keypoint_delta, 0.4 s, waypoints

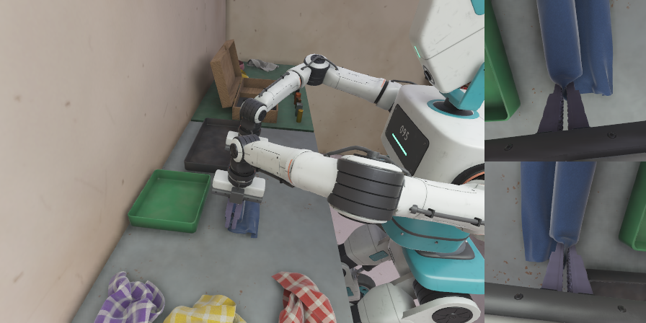R 16 600 734, -12 99 1, -99 -12 11, 7. L -7 600 531, -12 99 1, 99 12 -11, 7. Base. Camera 624, 2 58 81, 100 -4 0

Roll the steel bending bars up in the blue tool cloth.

R528503497445492507456484506 L527503496446492506457484505 B500500500
